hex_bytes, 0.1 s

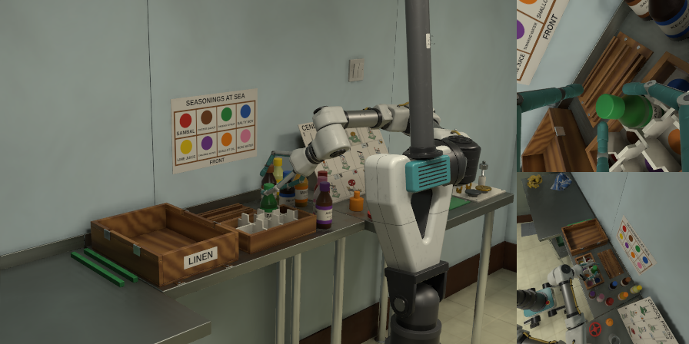R 35 583 1957, -61 59 54, 44 81 -39, 59, tips 0 -35 199, 31 18 200, -31 18 200. Base. Camera 1555, 0 27 96, 100 -1 0

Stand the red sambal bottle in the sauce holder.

8037C27D6800800800B848008467F37A27C77E685F7C67E6800800800
